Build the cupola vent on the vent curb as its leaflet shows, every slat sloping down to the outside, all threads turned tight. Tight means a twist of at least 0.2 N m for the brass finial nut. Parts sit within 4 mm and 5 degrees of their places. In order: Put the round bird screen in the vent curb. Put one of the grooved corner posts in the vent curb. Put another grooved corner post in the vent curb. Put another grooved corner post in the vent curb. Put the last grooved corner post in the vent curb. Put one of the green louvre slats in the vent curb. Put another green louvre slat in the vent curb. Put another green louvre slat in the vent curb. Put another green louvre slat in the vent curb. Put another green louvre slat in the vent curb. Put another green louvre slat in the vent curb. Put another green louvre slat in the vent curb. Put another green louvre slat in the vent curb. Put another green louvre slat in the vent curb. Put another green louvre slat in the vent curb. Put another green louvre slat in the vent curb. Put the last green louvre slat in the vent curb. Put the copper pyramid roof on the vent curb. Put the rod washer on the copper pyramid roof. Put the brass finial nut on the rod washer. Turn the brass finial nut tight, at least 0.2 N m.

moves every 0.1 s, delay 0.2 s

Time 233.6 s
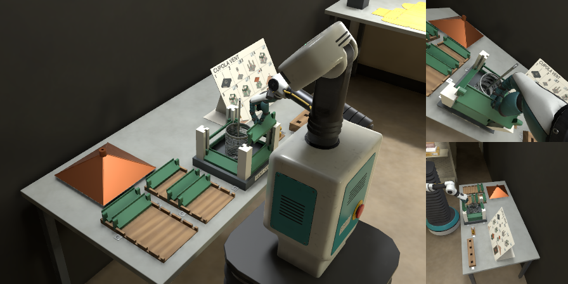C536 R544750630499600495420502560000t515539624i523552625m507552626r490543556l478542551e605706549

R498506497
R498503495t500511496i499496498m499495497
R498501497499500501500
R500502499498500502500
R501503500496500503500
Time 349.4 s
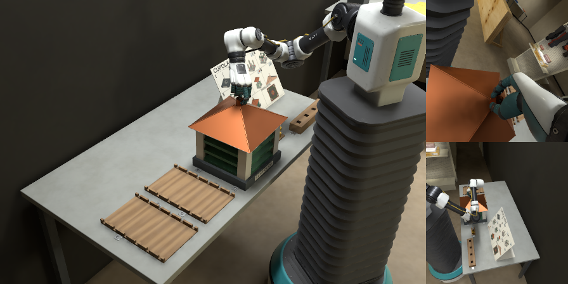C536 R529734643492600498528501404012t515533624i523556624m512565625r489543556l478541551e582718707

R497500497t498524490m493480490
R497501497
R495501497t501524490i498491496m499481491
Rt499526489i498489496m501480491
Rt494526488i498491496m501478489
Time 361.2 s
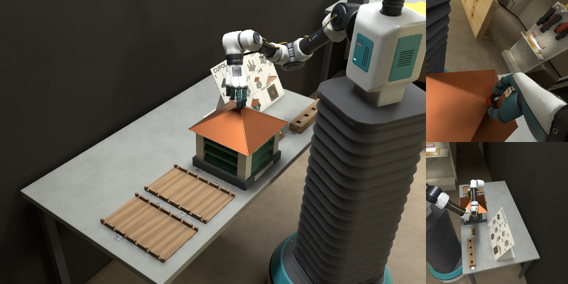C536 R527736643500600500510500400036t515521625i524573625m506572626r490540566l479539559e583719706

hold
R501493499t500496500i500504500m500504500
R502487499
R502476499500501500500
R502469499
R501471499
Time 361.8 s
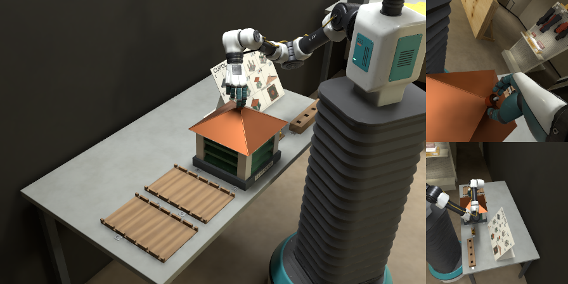C536 R527734643500600500510500400041t515519625i524575625m506575626r490540566l479539559e582718707

R501478499
R500488498
hold
hold
R501499499
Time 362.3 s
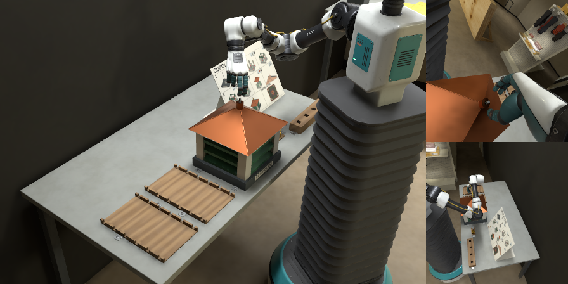C536 R527722643500600500509500400044t515518625i524576625m506576626r490540566l479539559e577711710

hold
Rt500499500i500501500m500499499
Rt500493501i498509501m499490495
Rt500482501i495519501m499477480
Rt500475499i493523499m499470462
Rt500477497i494520497m501478457
Ri497512497m500490471
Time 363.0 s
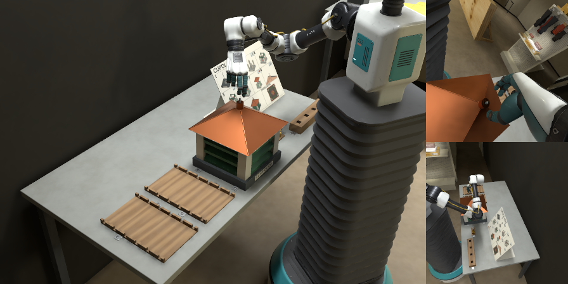C536 R527723643500600500509500400050t515511626i522585627m506565619r490540566l479539559e577711710

Ri497505499m501498486
Rm500500495
Rt500499500i499500500
hold
hold
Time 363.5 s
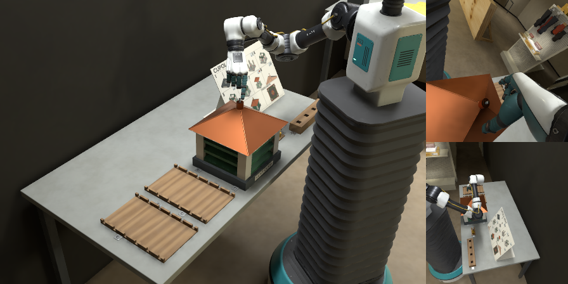C536 R527723643500600500509500400071t515488623i515604624m506544575r490540566l479539559e577711710

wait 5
B496500501
B487499504
B475499508
B462498512
B451498515
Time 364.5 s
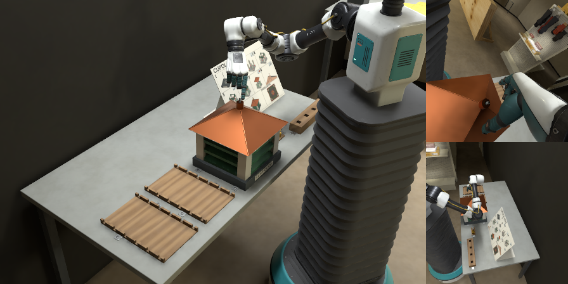C536 R528723643500600500509500400072t515488623i515606624m506544574r490540566l479539559e579711710

B443497518
B437497520
B436496520
B435496521
B439496519
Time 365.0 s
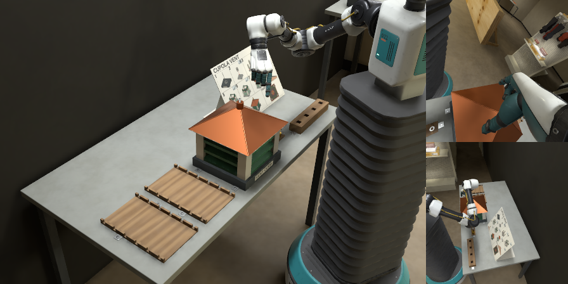C536 R555722649500600500516500401072t515488623i515606624m506544574r490540566l479539559e602711721

B443497518
B452498515
B462498512
B473499509
B486499505
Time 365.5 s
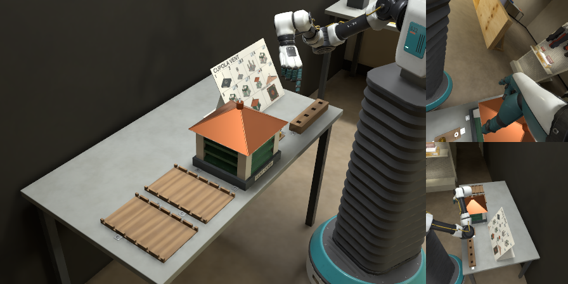C536 R581722657499600499522499402072t515488623i515606624m506544574r490540566l479539559e621712730

hold
hold
hold
hold
hold
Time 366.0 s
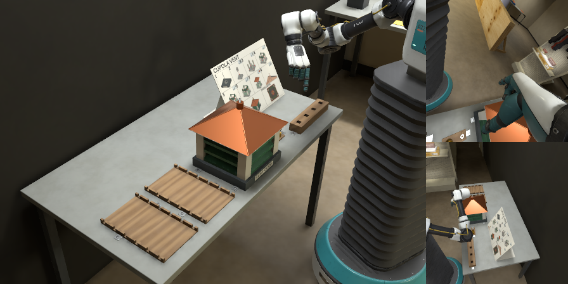C536 R583723658500600499523499403072t515488623i515606624m506544574r490540566l479539559e623712730

hold
hold
hold
hold
hold
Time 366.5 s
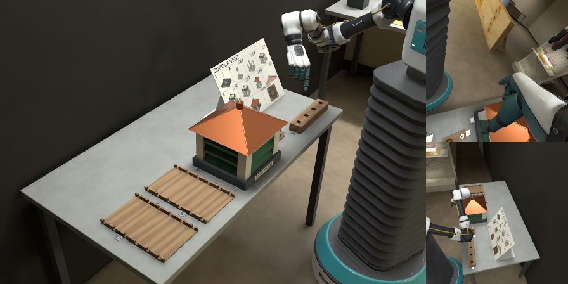C536 R584722658500600499523500403072t515488623i515606624m506544574r490540566l479539559e623711731

hold
hold
hold
R498504499501504500500t500514502i500493502
R495512500502510500500t500517500i500489502
R491524502503518500500t500516497i500489501
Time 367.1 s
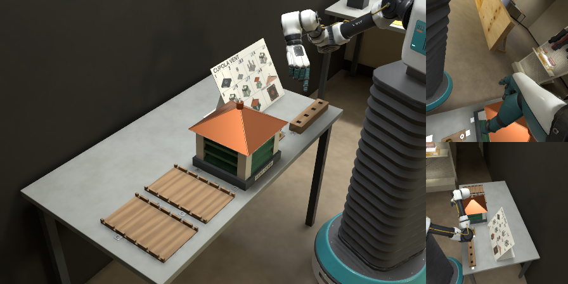C536 R584723658500600500523500403072t515488623i515606624m506544574r490540566l479539559e623711731

R487533504503525500500t500511491i500488496
R485540508503530500500t501512484i500490491
R484544511503533501500i501486482
R484545514503534502500t501512490i501489485
R485545515502534502500t501511496i501490491
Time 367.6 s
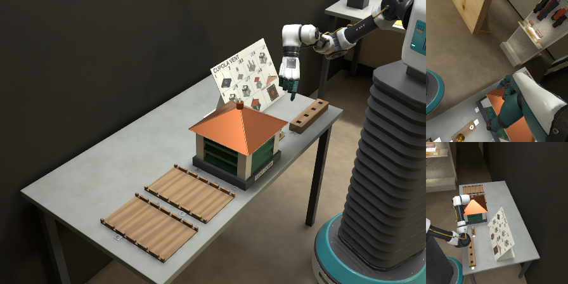C536 R577739661502600504484505401037t516513613i515585620m506544574r490540566l479539559e631718731

R486544517502533503500t501510499i501490498
R487544518502533504500t500503500i500495500
R487546520502534505500t500499500i501495500
R488545520502533506500i500496500
R490544517502529506500t500499500
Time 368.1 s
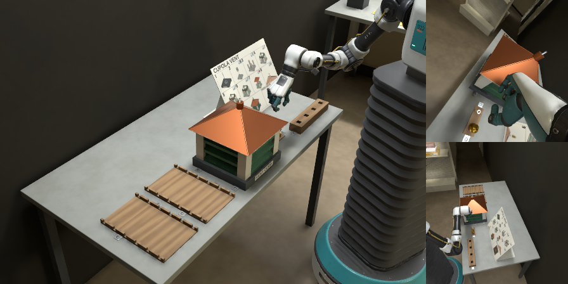C536 R570762670502600506430506428017t517525607i517570608m506544574r490540566l479539559e648730727

R491542513502524506500t500503500i500498500
R493535507502516505500t500501500i500499500
R496529503502509503500t501506498i501494498m500500498r500500498l500501499
R498519500t500501499i500498499m501500500r499500500l500501500
R500510500t501506498i501494498m500500498r500500498l500501498
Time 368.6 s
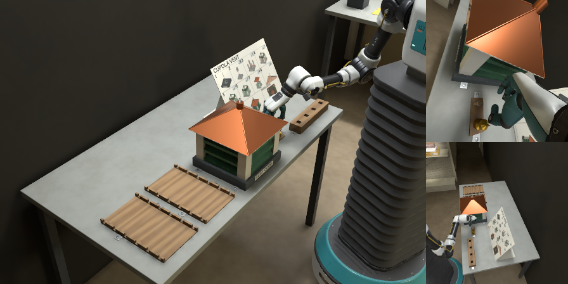C536 R565785677497600509407501464015t517525606i517566608m506543574r490540566l479539559e662739714

R500503499500501501500t500500501i499503501m500500501r500500501l500500501
R501501499
R501500499500500500500i499504501
hold
hold
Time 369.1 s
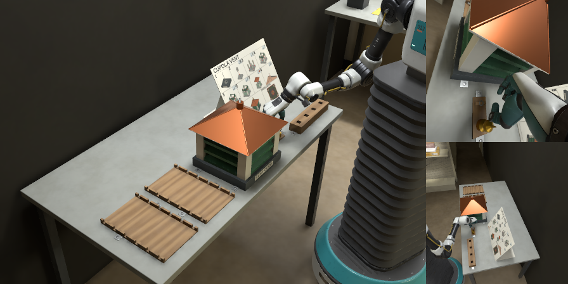C536 R565788678497599510406500465013t517528606i517566608m506543574r490540566l478539560e663739712

hold
R501503498
R502508497500499500500
R503514497
R502518499
R501521499
R500521499
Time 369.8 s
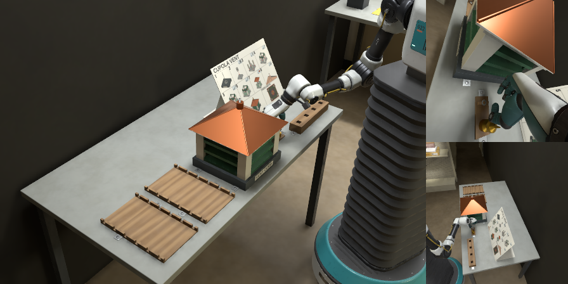C536 R565793677497599510407500464013t517527606i517567607m506543574r490540566l478539560e664740711

R500520499
R500518500
R501513499
R501508499
R501504499
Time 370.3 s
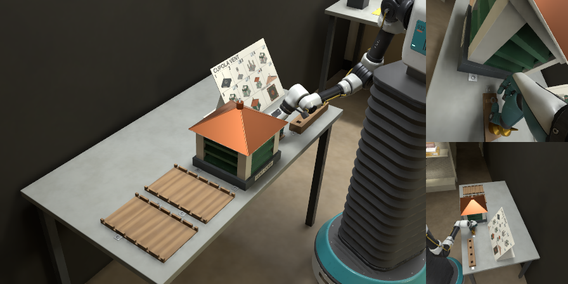C536 R565804677497599510407500464013t517527606i517567607m506543574r490540566l478539560e663741707

hold
hold
hold
Rt500505500i500495500
hold
hold
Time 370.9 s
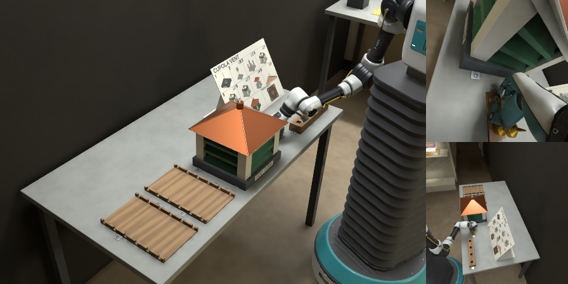C536 R565806677497599509407500464012t517528606i517566608m506543574r490540566l478539560e663741707

Ri500495500
Ri500495500
Rt500497500
Rt500496500i500495500
Ri500495500
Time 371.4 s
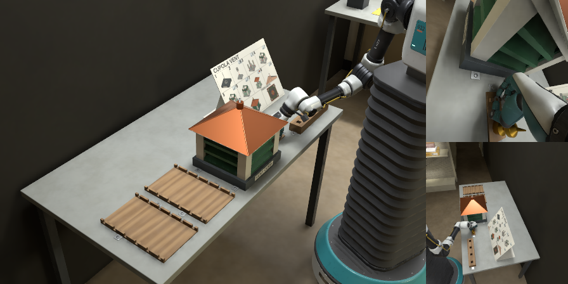C536 R565806677497599509407500464004t517532606i518559608m506543574r490540566l478539560e663741707

Ri500495500
Ri501495499
Rt501503499i501498498l500500499
Rt501506498i501497497m500500497r500500497l500500497
R500498500l501500497
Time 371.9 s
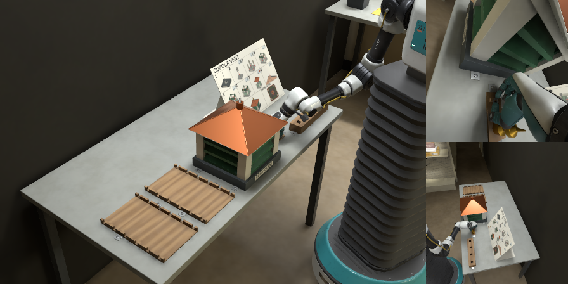C536 R565805677496599509407500464005t517528607i519554608m506543574r490540566l478539559e663741707

R500496499i500495498m500500497r500500497
R500492499t499503498m500500497r500500497l501501498
R501488499m500500497l500500498
R501485499
R501483499m500500497r500500497l500500498
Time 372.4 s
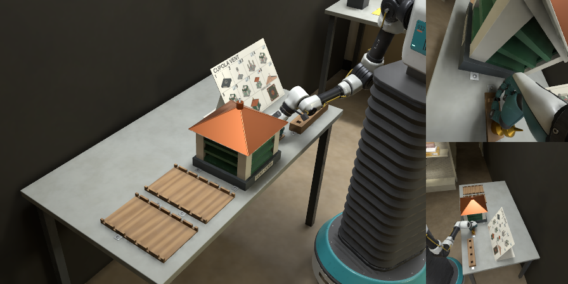C536 R565803677496599509407500464004t518532607i518557609m506543569r490540561l479540555e664741708

R500486499
R500492500
Rm500501498r500501499l500501499
hold
hold
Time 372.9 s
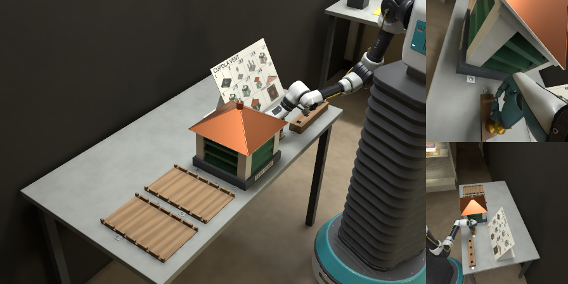C536 R566798677496599510407500464004t518532607i518557609m506543566r490540559l479540553e664740709

Rr500501499l500501499
hold
R499498499
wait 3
R501490498499502500500
R502479498499503501500
R500464498498505501500
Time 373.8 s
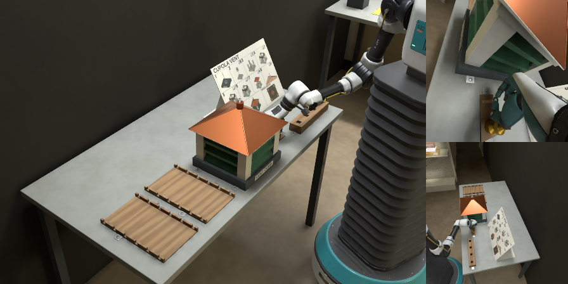C536 R565798677497600509407500464004t518532607i518557609m506544565r490542558l478542552e664740709

R498451499498507502500
R493442497498507503500
R488440495499505503500
R481441488499503503500
R476445481499502504500
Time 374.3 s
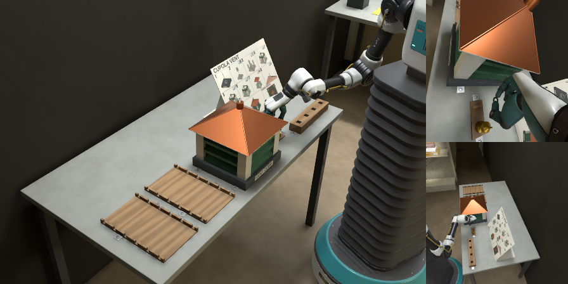C536 R563776676493600506404495474004t518532607i518557609m506544565r490542558l478542552e660739713

R471449474498500504500
R468452470498499504500
R466455468499498504500t498502498i501493496
R466457467499497505500
R466457465500496506500
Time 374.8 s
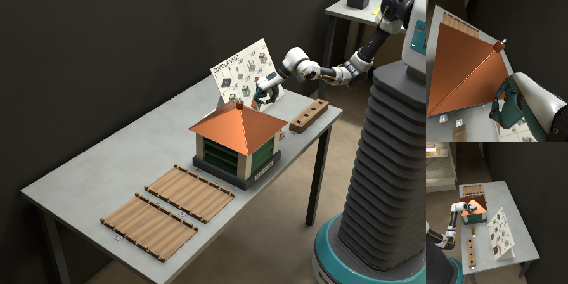C536 R549749665487599503404488475004t518532607i518557609m506544565r490542558l478542552e642737697

R467458465500495507500
R470463467501495507500t499501498i501494497
R474471470501496506500t500501498i501495497m500500501r499500501l501499501
R482486478501497505500m500500502
R489498486500497504500r500500502l501499502
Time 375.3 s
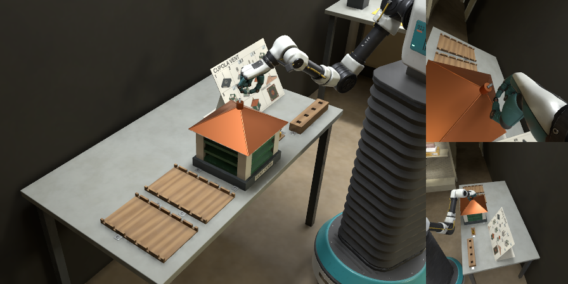C536 R531729648477597503408479468004t517531607i518556609m506544565r490542558l478542552e627727676

R496505494m500500502
R500505498
R502504500r500500501
hold
hold
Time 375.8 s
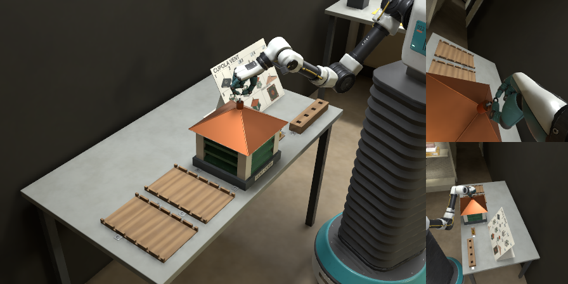C536 R526729643473596502410475465005t517531607i518556609m506544567r490542560l479541554e627726674

hold
hold
hold
R503498500
hold
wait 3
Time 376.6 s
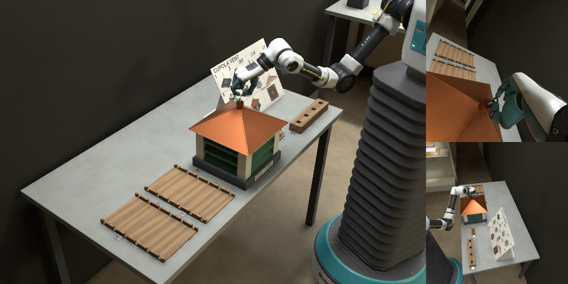C536 R526730643473596502410475465005t517531607i518556609m506544567r490542560l479540554e627727674

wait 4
R501500500
R500503500500501500500
R500506500
R500506499
R500504499
R500502499
R500500499
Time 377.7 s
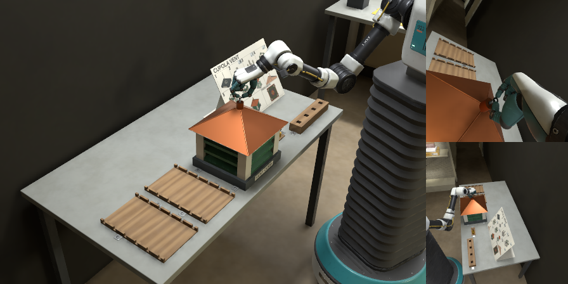C536 R526733643473596502409475466005t517531607i518556609m506544567r490542560l479540554e628727674

R500500499500501499500
R499499499501500496500
R499500499503500493500
R499500499504500490500m500500501
R499500499505500488500i501495497
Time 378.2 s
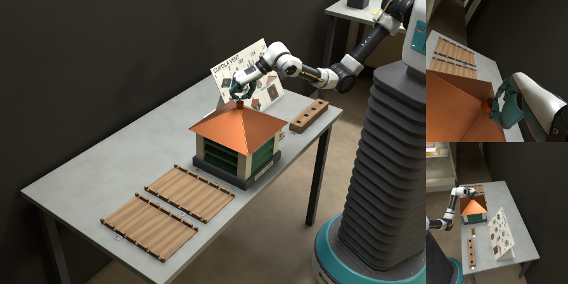C536 R525734643476597503409479466005t517531607i518556609m506544567r490542560l479540554e626726673

R500500499505500488500t499503498m500500499r500500499
R500500500504500490500l500500499
R501499500502500494500m500500498r500501498
hold
Ri501496498
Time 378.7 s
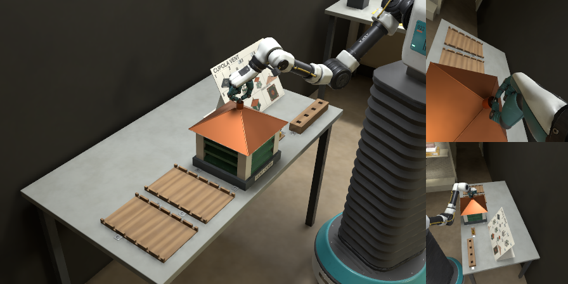C536 R526735643494599510406498465005t517531607i519556608m506544567r490542560l479540554e620720670

Rt499502498
Rm500500501r500499501l500500501
R501499500m500500502
R501500500r500499502
R501502500
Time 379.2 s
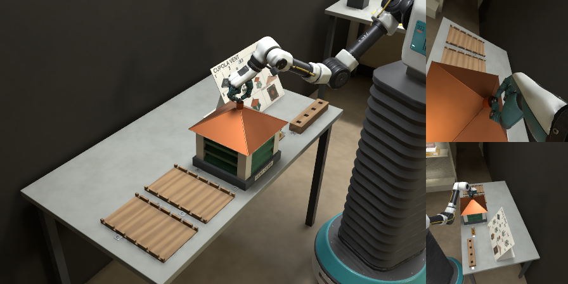C536 R526735643496599510406500465004t517531607i519556609m506544566r490542559l478540554e619719669

R501504500
R501504500
R501503500
hold
Rr500500499
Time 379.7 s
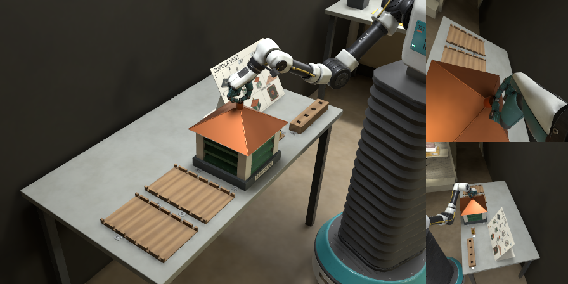C536 R526737643496599510406500465004t517531607i519556608m506544568r490541560l478540554e619719670

R501500499t500503498m500500499
Rm500500498r499501498l500500499
Ri501495498
Rt500502498i501496498
Rt500500499i500498499m500500501r501500500
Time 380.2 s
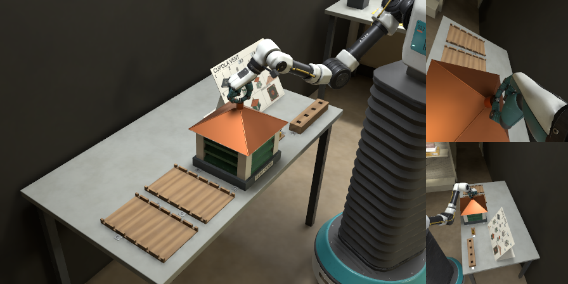C536 R526737643496599510406499465004t517531607i519556609m506544567r490541559l478540554e620720670

Rt500499500i500501500r501499501l500500501
Rt500496500i500503500
Rt499494502i499506500
Rt499494501i498513500m500500504r500500502l500500502
Rt500497500i498513500m500499505r500499504l500500502
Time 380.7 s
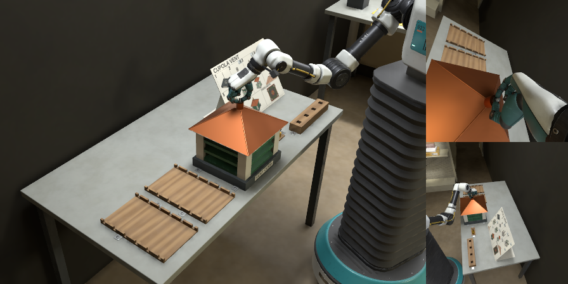C536 R525737643496599510406499465007t517529607i519557608m506544567r491541559l478540554e620720670

Rt500498499i499506499m500500505r500499504
R502498500i500500499m500500504r499499504l500500502
R502493500i500498500r499500503l501499503
R502487500t501501500i500498500l500500502
R501476500t501502500r500500501l501500501
